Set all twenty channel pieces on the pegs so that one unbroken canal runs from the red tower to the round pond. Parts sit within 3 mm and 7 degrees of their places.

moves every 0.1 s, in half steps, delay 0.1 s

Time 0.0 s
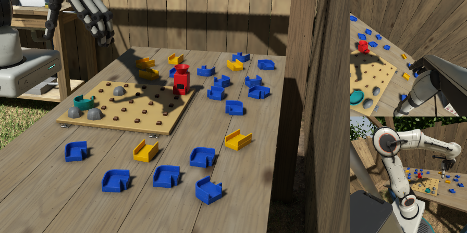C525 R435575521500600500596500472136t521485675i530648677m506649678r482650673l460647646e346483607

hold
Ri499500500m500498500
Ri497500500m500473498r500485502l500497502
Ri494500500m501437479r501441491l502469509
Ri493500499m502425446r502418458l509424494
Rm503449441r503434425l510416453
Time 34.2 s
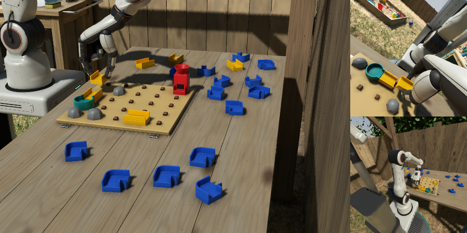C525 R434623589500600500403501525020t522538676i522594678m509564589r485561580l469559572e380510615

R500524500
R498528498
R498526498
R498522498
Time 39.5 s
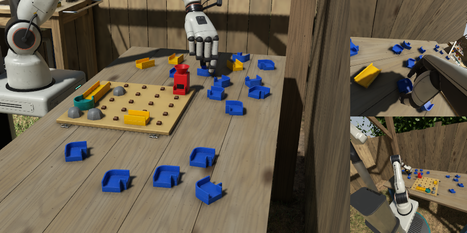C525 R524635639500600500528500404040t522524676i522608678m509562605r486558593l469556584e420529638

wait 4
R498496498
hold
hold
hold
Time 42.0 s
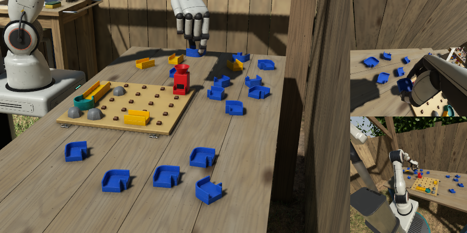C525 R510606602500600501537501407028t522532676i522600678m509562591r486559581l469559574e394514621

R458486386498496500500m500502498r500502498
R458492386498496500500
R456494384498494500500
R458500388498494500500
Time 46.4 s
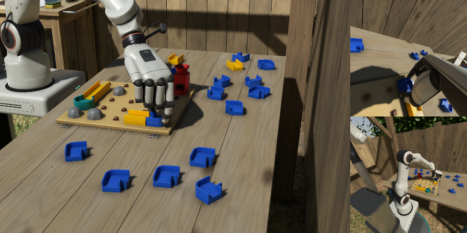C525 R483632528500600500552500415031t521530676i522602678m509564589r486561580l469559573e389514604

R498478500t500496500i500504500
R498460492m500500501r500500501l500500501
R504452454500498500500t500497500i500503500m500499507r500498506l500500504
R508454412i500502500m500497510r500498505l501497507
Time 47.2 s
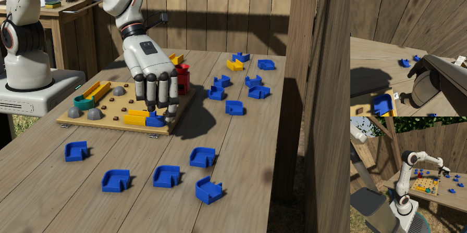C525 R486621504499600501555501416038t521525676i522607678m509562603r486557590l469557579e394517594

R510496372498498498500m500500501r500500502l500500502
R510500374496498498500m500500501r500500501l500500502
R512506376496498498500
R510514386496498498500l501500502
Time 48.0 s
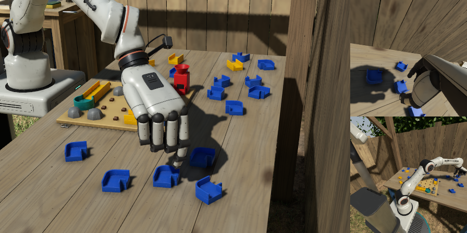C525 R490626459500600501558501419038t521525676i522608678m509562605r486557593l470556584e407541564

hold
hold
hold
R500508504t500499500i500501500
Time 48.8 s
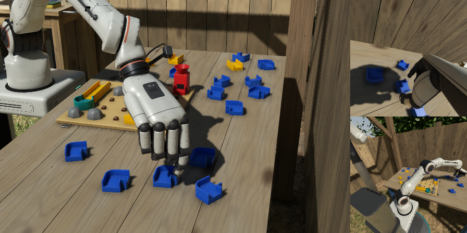C525 R490632459500600500558500419039t521524676i522608678m509562605r486557593l469555585e407542564

R498514502
hold
hold
hold
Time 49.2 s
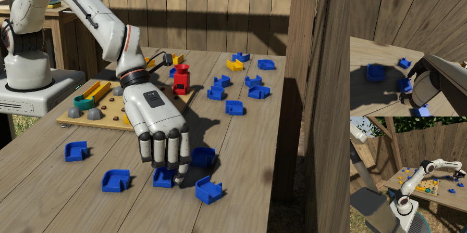C525 R490635459500600501558500419040t521524676i522608678m509562605r486557593l469555585e408542563

hold
hold
R498496504
hold
hold
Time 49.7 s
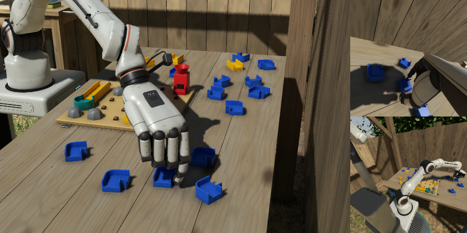C525 R490634459500600500558500419040t521524676i522608678m509562605r486557593l469555585e407542564

hold
R500500502t500503500i500498500
Rt500505500i500496500
R498500502i500496500
R498500502t500504500i500496500
Rt500504500i500496500
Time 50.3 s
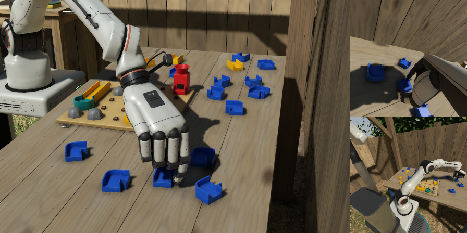C525 R490635459500600500558500419034t521529676i522605678m509562605r486557593l469555585e408542563

R500496502i500496500
R500480502t500503500i499496500
R498460506500496500500t500501500i500498500
R493436530500484500500t501506499i501494499m500500497r500501497l501501498
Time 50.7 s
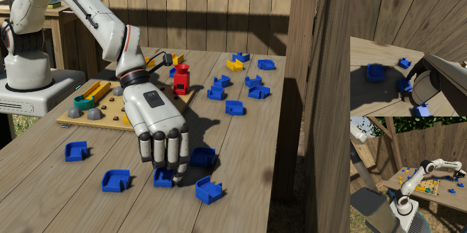C525 R490634459500600500558500419030t521531676i521602678m509562605r486557593l469555585e407542564

R487428559500468500500t501511498i501489498m500499495r500500496l501501496
R481438591500454500500t501511498i501489498r500500496
R476462611500446500500t501512498i501488498m500500495r500500496l501501496
R474476623502442500500m500500495r500500496l501501497
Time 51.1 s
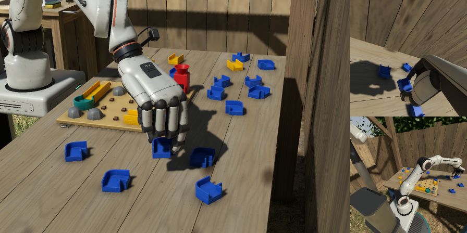C525 R487620474500600499578500438027t521533676i522601678m509561600r486557589l470556581e399528574

R474482625504442500500m500500496r500501496l501501497
R476488625504442500500m500500496r499501496l500501497
R476492623504442502500m500500496r499501496l500501497
R474496625504442502500m500500496r499501496l500501497
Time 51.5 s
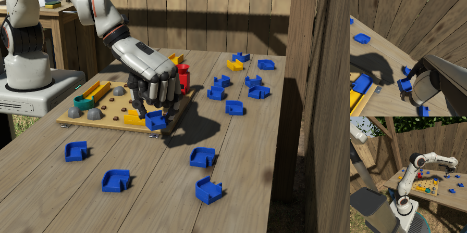C525 R483617497500600498596499471027t521533676i522600678m509561595r486558585l470558577e392521583

R474498625506442502500m500501497r500501497l500501497
R476500625506442502500
R476504623506442502500m500502498r500502498
R476510621506442502500
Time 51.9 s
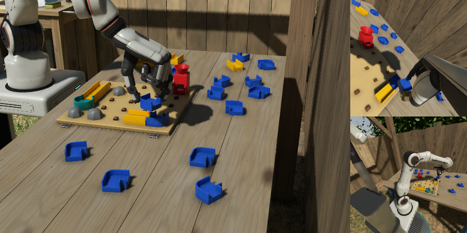C525 R478616524500600497599500514028t521533676i521600678m509562590r486559581l469559573e387516593

R476516611506448502500
R484526573506466502500
R492530536504484502500
R496522510504494502500
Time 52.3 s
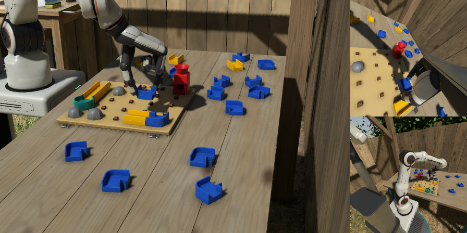C525 R474619546501600498587500549028t521533676i521600678m509564589r486560580l469559573e385514598

R498508504
hold
hold
R498500500502500500500
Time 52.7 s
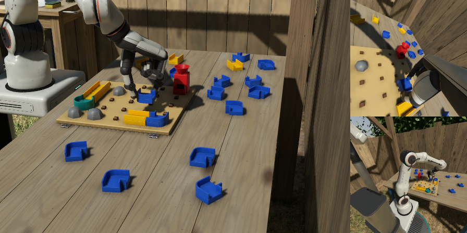C525 R474622547500600499586500551028t521533676i521600678m509564589r486560580l469559573e386514597

hold
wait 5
R498500500
hold
hold
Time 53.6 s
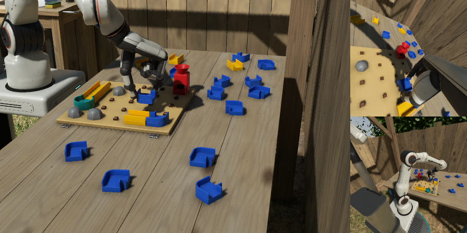C525 R473622547500600500586500551028t521533676i521600678m509564589r486560580l469559573e386515596

hold
Rt500512498r499501499
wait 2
R500506500500504500500
R502514500500508500500
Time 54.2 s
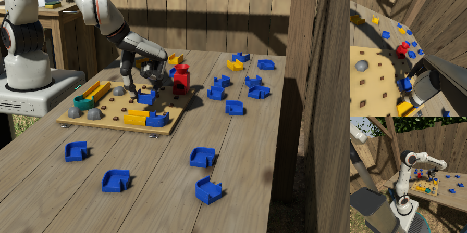C525 R473623547500600500586500551028t521533676i521600678m509564589r485561579l469559572e386515596

R502524500
R500528500
R498526500
R498520500
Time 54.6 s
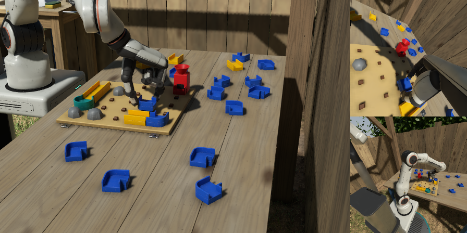C525 R474629547500600501588500548028t521533676i521600678m509564589r485561579l469559572e388515595

R498516502
R498514502
hold
R500500500
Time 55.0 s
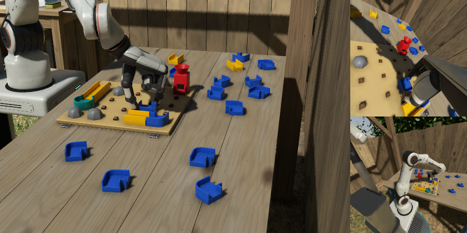C525 R474632547500600501588500548028t521533676i522600678m509564589r485561579l469559572e389516594

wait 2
Rt500506499i501494499
R500502500t500501500i500501500l500500501
Rt500499500l500500501
R498500500t500499500i500502500l501500500
R498498500t500498500i500502500l501500500
R498492500t500497500i500503500
R500478502t500495500i500506500m500499506r500498505l501498503
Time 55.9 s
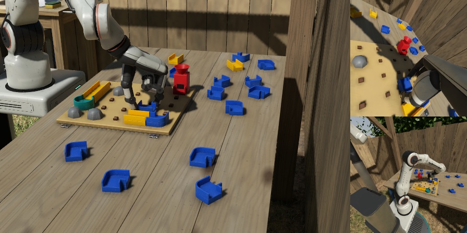C525 R474632547500600500588500548032t521530676i522603678m509564589r485561579l469559573e389516594

R506462506m500499508l500499505
R535454526500502500500i500502500m500500508r500498510l501498507
R568456549500506500500m500500508l501499503
R591468565500506500500t501499500m500499507r500501505l501500502
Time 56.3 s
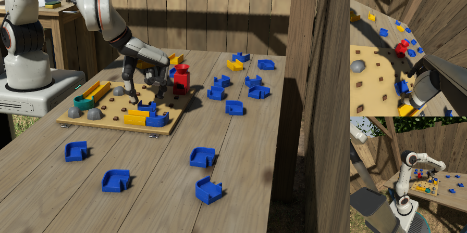C525 R477625549500600500588500547038t521526676i522608678m509563597r485558586l469557578e388515596

R597480567500506500500m500499505r500500503l501500502
R599490569500506498500m500500503r500500503
R601492571500506496500r500499502l500500502
R601498571500506496500r500499502l500500502
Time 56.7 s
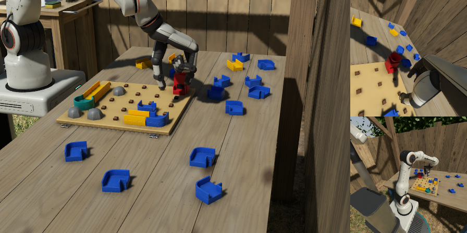C525 R498620563498600500590501543039t521525676i522608678m509562605r486558592l469557581e394516600

R601500571500506496500
R597508569500506496500l501499501
R589514563500506496500l501499501
R558524543l501499501
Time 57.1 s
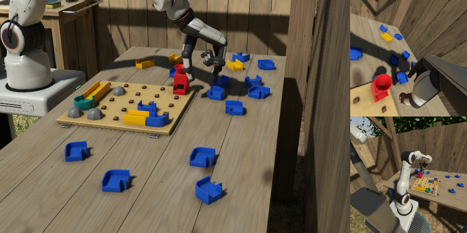C525 R520621578498600500592502539039t522525676i522608678m509562605r486557594l469556583e405520601

R525528519
R504518502
R498506500
hold
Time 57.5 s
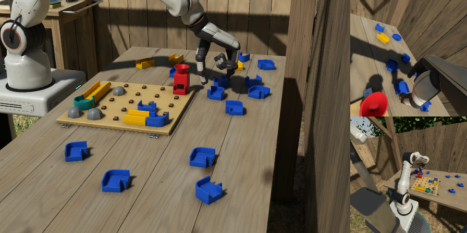C525 R528626584499600500593501538039t522525676i522608678m509562605r486557594l470555584e411523602

hold
hold
R498510498t500499500i500501500
R498522496500502500500
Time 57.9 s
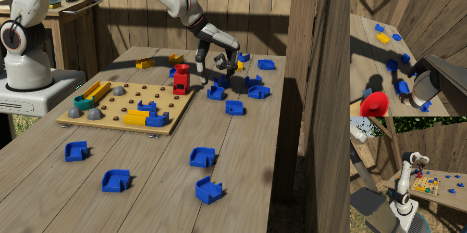C525 R528626584500600500593500538039t522525676i522608678m509562605r486557594l470555584e411523602

R498532496
R498532498
R498526500
R498514500
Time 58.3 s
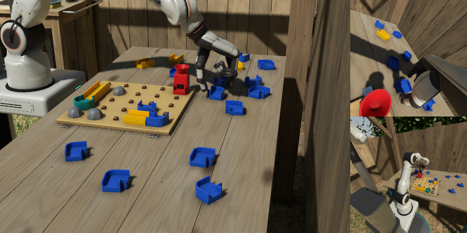C525 R528633583499600500593500537040t521524676i522609678m509562605r486557594l470555584e413525601

R498506500
R498500500
hold
hold
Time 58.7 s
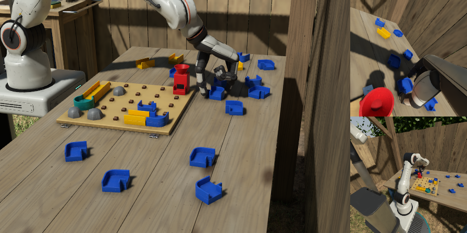C525 R528635583500600500593500537040t521524676i522609678m509562605r486557594l470555584e413525600

hold
Rt500503500i500497500
R498500500t500506500i500495500
Ri500495500
R498502500t500505500i500495500
Rt500504500i500495500
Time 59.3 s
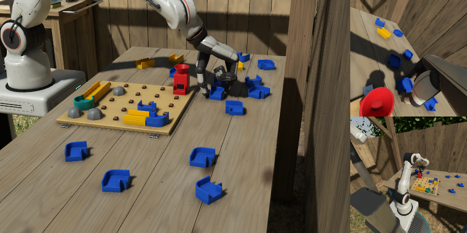C525 R528635583500600500593500537032t522530676i522604678m509562605r486557594l470555584e413525600

R498498500i500495500
R498482500t500502500i500497500r500500499
R496462496t501507499i501493499m500500497r500501496l500501498
R487440475500498498500t501512498i501489498m500499495r500500496l501501496
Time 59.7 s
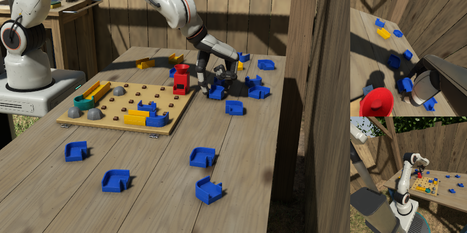C525 R528633583500600500593500537030t521531677i522602678m509562605r486557594l470555584e413525601

R472432453500496500500i501489497r500500496
R447442435500496500500t501513498i501487497m500500495r500500496l501501496
R422460428500494502500m500500495r500500496
R403474429500494502500m500500496r500501496l500501497
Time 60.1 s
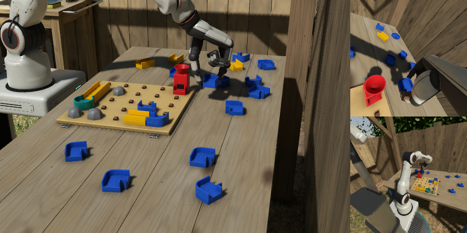C525 R520621572501600500592499540028t522532677i522600678m509562598r486557588l470557579e406521600

R399482435500494502500m500500496r500501496l500501497
R397488443500494502500m500500496r500501496l500501497
R393492445500494504500m500500496r500501496l500501497
R390496450500494504500m500501497l500501497
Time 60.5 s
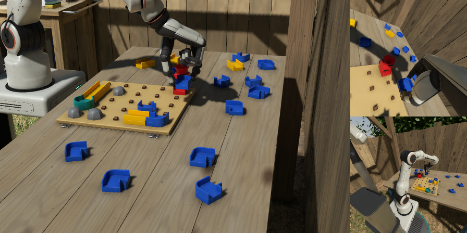C525 R495617557502600499590499544027t522532677i521600678m509562592r486558582l469559574e392515599

R388498456502494504500m500501497r499502498
R384502460502494504500
R385506468500494504500t500513498m500501499r499502498
R387512482500494504500
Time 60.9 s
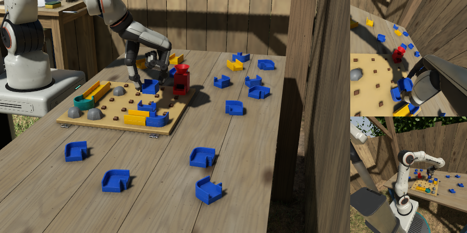C525 R474617549502600500588498547028t522532677i521600678m509563589r485560580l469559573e384513600

R394518495500494504500
R432526503
R470528506
R490520505502498506500
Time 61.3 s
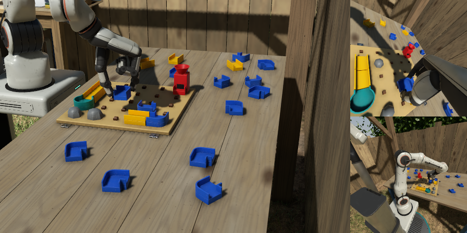C525 R456621548502600499587499550028t521532677i521600678m509563589r485561579l469559572e377511604

hold
hold
hold
hold
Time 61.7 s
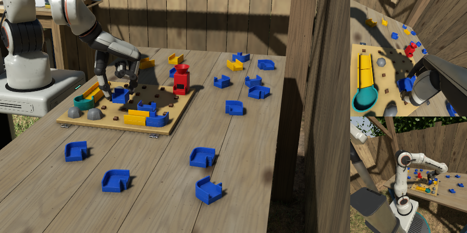C525 R455623549500600500586500551028t521532677i521600678m509563589r485561579l469559572e377511603

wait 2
R502506502
R502516504
R500524502500498500500
R500528500
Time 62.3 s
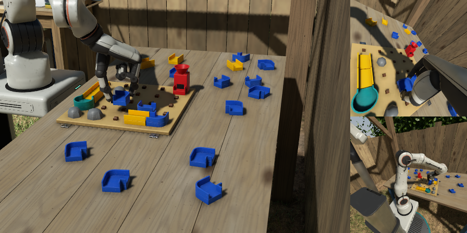C525 R456625549499600500586500551028t521532677i521600678m509563589r485561579l469559572e378512603

R500526500
R498522502
R498516500
R498512500
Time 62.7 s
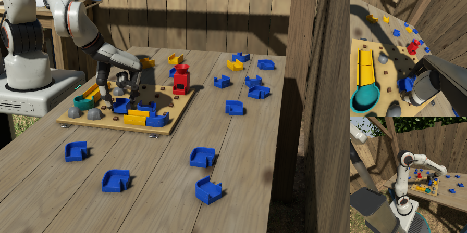C525 R456631549499600500586500551028t521532677i521600678m509563589r485561579l469559572e380512600

R500506500498500498500
hold
hold
R500502502t501510498i501491499
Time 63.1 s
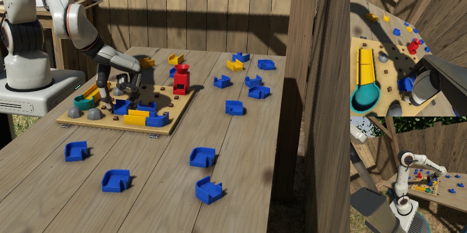C525 R456632549500600500586500551028t521532677i521600678m509563589r485561579l469559572e380513600

Rt500503500i500497500
Rt500499500i500501500
Rt500499500
R498500500t500498500i500502500
R498494500t500498500i500502500
R500478500t500494500i500506500m500499503r500499502l500499502
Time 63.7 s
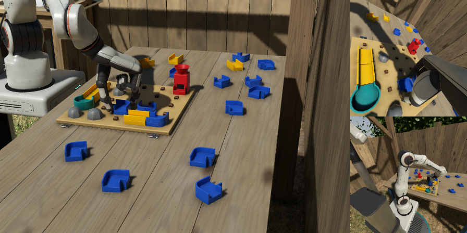C525 R456632549500600500586500551032t521530677i521602678m509563589r485561579l469559572e380513600

R504458504m500499508l500500504
R523438527502502502500m500499508r500498508l500499505
R545428552506504502500t501499500m500500509r500498506l502497508
R564434573506506502500m499500508r500499503
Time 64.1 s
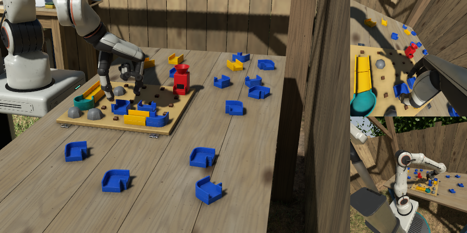C525 R461620555499600501587500550040t521524677i521608678m509562599r486558587l469557579e377511606

R574450584506506502500r500500503l501500502
R580462590506506502500m500500503r500500503l500500503
R582470590506506502500r500500503
R583478592506506500500m500500501r500500503
